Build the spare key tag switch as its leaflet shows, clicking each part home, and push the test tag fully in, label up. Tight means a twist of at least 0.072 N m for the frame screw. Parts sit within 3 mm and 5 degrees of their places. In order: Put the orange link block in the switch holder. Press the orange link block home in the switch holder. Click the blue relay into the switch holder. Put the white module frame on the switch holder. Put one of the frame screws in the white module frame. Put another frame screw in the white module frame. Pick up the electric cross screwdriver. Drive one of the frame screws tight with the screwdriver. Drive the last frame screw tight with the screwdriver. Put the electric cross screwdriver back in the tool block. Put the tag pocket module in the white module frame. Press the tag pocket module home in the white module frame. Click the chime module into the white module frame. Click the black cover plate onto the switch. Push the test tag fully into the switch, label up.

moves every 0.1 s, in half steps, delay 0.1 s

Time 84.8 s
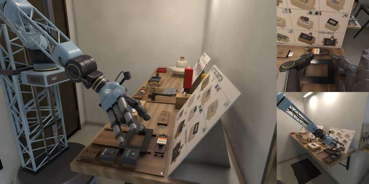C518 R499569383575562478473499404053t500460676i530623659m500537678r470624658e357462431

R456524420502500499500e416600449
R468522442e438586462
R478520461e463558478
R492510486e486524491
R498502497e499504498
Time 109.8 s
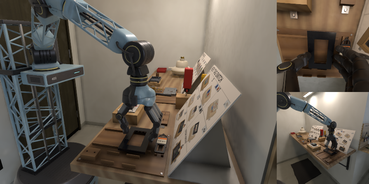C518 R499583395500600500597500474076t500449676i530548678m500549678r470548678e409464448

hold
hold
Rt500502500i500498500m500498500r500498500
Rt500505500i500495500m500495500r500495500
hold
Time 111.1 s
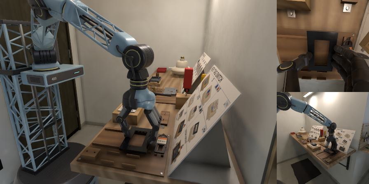C518 R499584395500600500597500474067t500453676i530543678m500543678r470543678e409464447

Rt500509499
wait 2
R500482503
R499460506
R497442520
R494440542
R490450573
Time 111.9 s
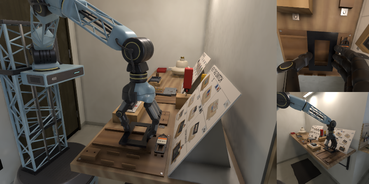C518 R498576398500600500597500474067t500453676i530543678m500543678r470543678e407456451

R489464597
R486472607
R486474607e480440543
R484474608
R486474607
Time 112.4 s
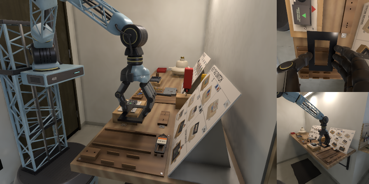C518 R495567424500600499597499474067t500453676i530543678m500543678r470543678e401439464

R487474608
R487476608
R487488598
R489504584
R494522555503500500500
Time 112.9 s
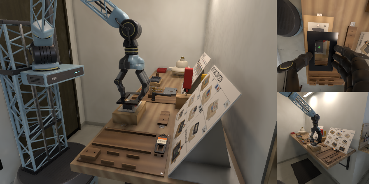C518 R491562451500600499597499474067t500453676i530543678m500543678r470543678e399427478

R498532527e508508494
R499524508e506512488
R498510501
hold
hold
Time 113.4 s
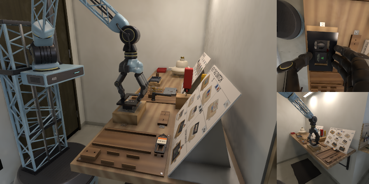C518 R490567457500600500597500474067t500453676i530543678m500543678r470543678e400428477

hold
hold
hold
R500500500
R498504501498502501500
R497508502
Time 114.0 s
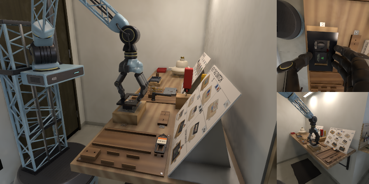C518 R490567457500600500596500473067t500453676i530543678m500543678r470543678e400428477

R498510501
R499510498
R499510498
R500512500
R500516500
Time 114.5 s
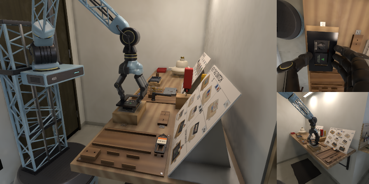C518 R490569457500600499596500473067t500453676i530544678m500543678r470543678e401429477

R500520500
R500524500
R499528498
R502502499500500500500
R500500500500500497500
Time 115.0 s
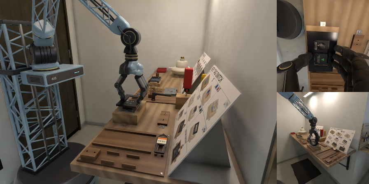C518 R490569457497600500596502473067t500453675i530544678m500544678r470543678e403430477

hold
R497502500
hold
hold
R497492500
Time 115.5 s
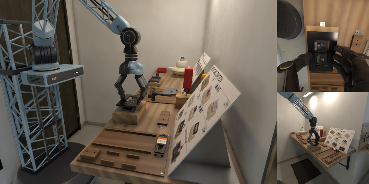C518 R490569457499600500596501473067t500453676i530544678m500544678r470543678e402429477

R497482500499500498500
R497482500
R500492500
hold
hold
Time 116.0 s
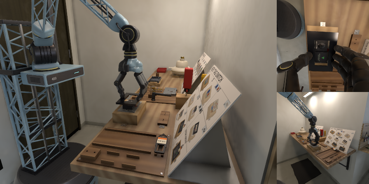C518 R490567457500600499596500473067t500453676i530544678m500544678r470543678e400427478

R500490500
R500482500
R500478500
R498478501
R500478500
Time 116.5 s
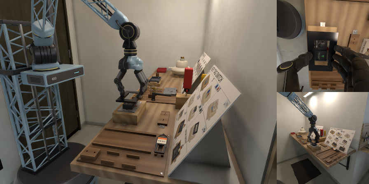C518 R490563457500600499596500473067t500453676i530544678m500544678r470543678e399426479

R500476500
R500476500
R500480500
R501488502
hold
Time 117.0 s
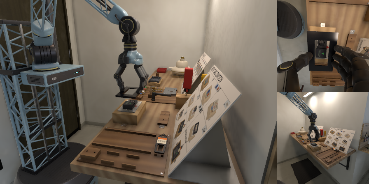C518 R490557457500600499596500473067t500453676i530544678m500544678r470543678e397424481

R500500500
hold
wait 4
R496502501
R496504501
R497506500500500497500
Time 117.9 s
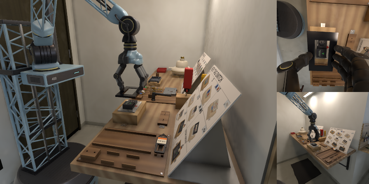C518 R489558457500600499596500473067t500453676i530544678m500544678r470543678e397424481

R500510500
R498512501500500500500
R500512500
R500510500
R500510500
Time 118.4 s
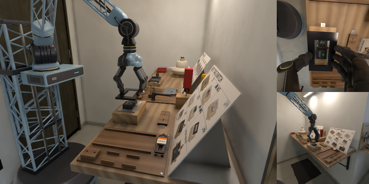C518 R489561457500600499596499473067t500453676i530544678m500544678r470543678e398425480

R500510500
R500510500
R500510500
R500510500
R500510500
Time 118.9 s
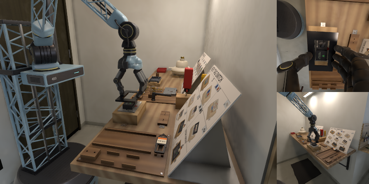C518 R489564457501600499596499473067t500453676i530544678m500544678r470543678e399426480

R500510500
R500510500
R500510500
R500510500
R500510500
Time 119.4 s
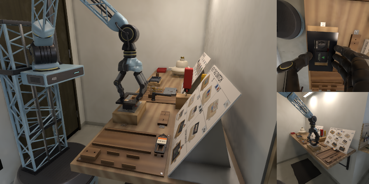C518 R489566457500600499596499473067t500453676i530544678m500544678r470543678e400427479

R500510500
R499510498e500506490
R498510501
R498510501
R500510500
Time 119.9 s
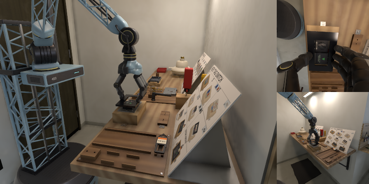C518 R489569457501600499596499473067t500453676i530544678m500544678r470543678e401428477

R500512500
R499512498
R500510500
R500510500
R500510500
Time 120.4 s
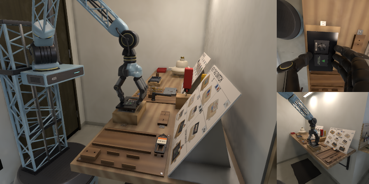C518 R489572457501600499596499473067t500453676i530544678m500544678r470543678e402429476

R500510500
R498510501
R498510501
R500510500
R500514500
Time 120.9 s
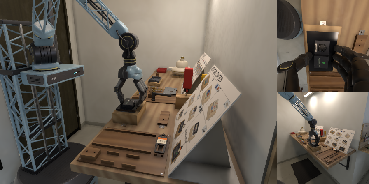C518 R489574457501600499596499473067t500453676i530543678m500543678r470543678e403430476

R500518500
R500522500
R500524500
R502502499500500500500
hold
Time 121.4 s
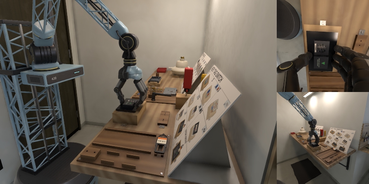C518 R489575457501600499596499473067t500453676i530543678m500543678r470543678e403430476

hold
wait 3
R502500499
R502490499
R502480499
R500480500
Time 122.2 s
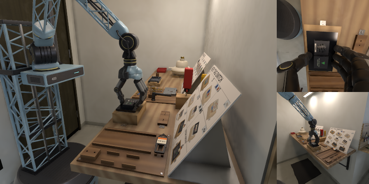C518 R490574457501600499596499473067t500452676i530543678m500543678r470543678e403430476

Rt500508499i500496500m500496500r500495499
R500502500t500506499i500495500m500495500r500495499
Rt500501501i500498501m500499501r500498500
Rt500498501i500496501m500497501r500496501
Rt500498501i500496501m500496501r500496501
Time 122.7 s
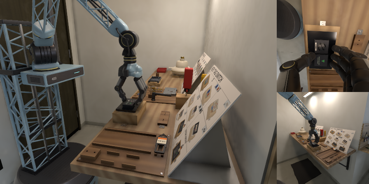C518 R490572457501600499596499473050t500463675i530537678m500537678r470537678e402429477

Ri500495500m500495500
Ri500494500m500495500r500495500
Ri500494500m500494500r500495500
Ri500494500r500495500
Ri500494500m500495500r500495500
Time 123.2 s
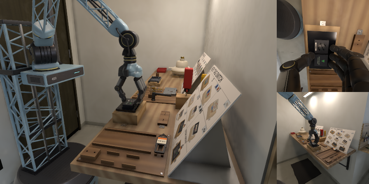C518 R490572457501600499596499473044t500462676i530529678m500529678r470530678e402429477

Ri500494500m500494500r500495500
Ri500494500r500495500
Ri500494500m500494500r500495500
R500488497i500494500m500500499r500498500
R501472494t500504500i500498500m500505499r500504500
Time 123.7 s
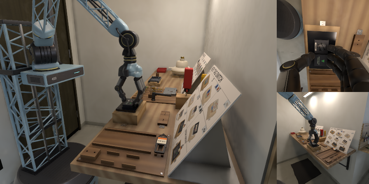C518 R490572456501600499596499473039t500461676i530520678m500524679r470524678e402429477

R510466480i500514500m500511500r500511500
R523472457t500501500i500514500m500508500r500508500
R535492430t500502500i500501500m500495500r500495500
R543510414t500505500m500495500r500494500
R547518406t500509500i500494500m500495500r500494500
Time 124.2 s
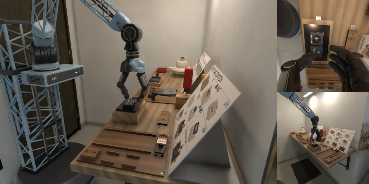C518 R495566445501600499596499473041t500464676i530527679m500529678r470528679e404434472

R550520404500500500500t500511500i500497499m500495500r500496499
R550520404t500501499i500497499m500498499e534572449
R548522405t500503499i500496499m500495499r500495499
R547520404t500502500i500499500m500498500r500499500
R548518405499498498500t500501500m500501500r500501500
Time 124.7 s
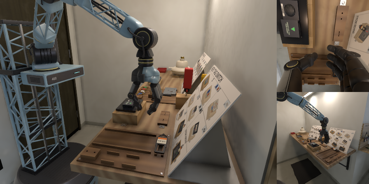C518 R508572420500600500596500473027t500472675i530520678m500523677r470521678e414453459

R550520407t500503500i500499500m500500501r500499500
R546522409t500501500i500501500r500500501
R538520425m500500501r500500501
R528520448t500503500i500499500m500498500r500498500
R515514471497500500500t500502501i500501501m500499500r500500499
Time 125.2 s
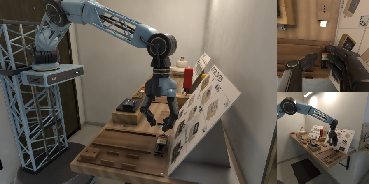C518 R520577397500600501597500474025t500474675i530521678m500523678r470522679e425476452

Rt500501500i500499500m500498499r500499499
Ri500501500m500500499r500501500
Rm500501500
R500500500500500500500m500501500
hold
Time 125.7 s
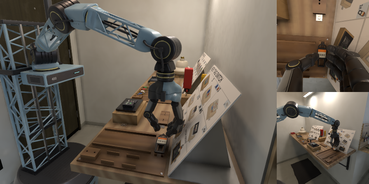C518 R521578395500600500597500474022t500476675i530521678m500522678r470521678e426478452

hold
R501500502
R501510502
R500520500
R500528500
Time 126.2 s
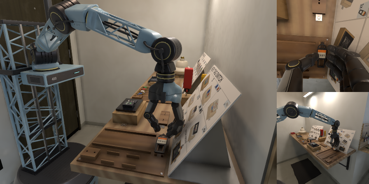C518 R521580395500600500597500474022t500476675i530521678m500522678r470521678e426478452

R500528500
R501524502
R500516500
R500508500
hold
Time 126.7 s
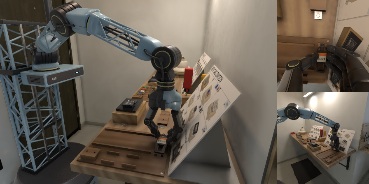C518 R521586395500600500597500474022t500476675i530521678m500522678r470521678e427481452

Ri500498500m500499500r500499500
Rt500504500i500495500m500496500r500495500
hold
Ri500495500m500496500r500495500
Rt500504500i500495500m500496500r500495500
Rt500499500i500495500m500496500r500499500
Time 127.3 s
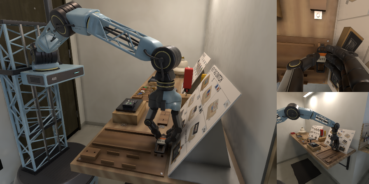C518 R521586395500600500597500474016t500478676i530516678m500518678r470517678e427481452

Ri500495500m500501500
Ri500495500m500501500r500501499
Ri500495500
Rt500501500i500499500m500499500r500499500
Rt500504499i500499499m500497499r500497500
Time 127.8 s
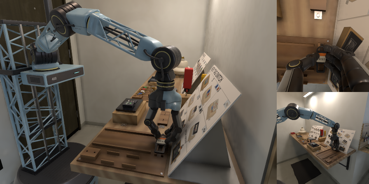C518 R521586395500600500597500474017t500477676i530510679m500518678r470517678e427481452

hold
Rt500504499r500497499
Rt500505498i500499499
Rt500506498i500498499m500497499r500496499
Rt500507498
hold
R500498500500502500500
R500484503500504500500
R499468508500506500500
R497460522500518500500e489464509
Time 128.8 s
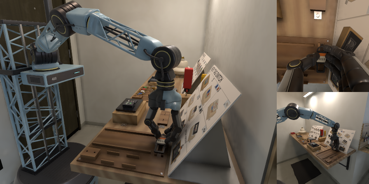C518 R521584395500600500596500472016t500478676i530508677m500518678r470517679e426479452

R497466535500532500500
R495476546500544500500
R495482552500550500500t500507498m500495499r500495498
R493484556500552500500t500508497i500498500r500494498
R493484556500552500500i500498499m500495498
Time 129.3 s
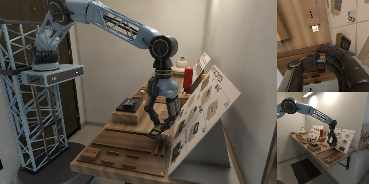C518 R520577406500600499580499440016t500479676i530508677m500518678r470517679e424465459

R493484556501552502500t500509497
R494486555501552502500
R494486555500552500500
R491486554500552500500e497458535
R491484554500552500500
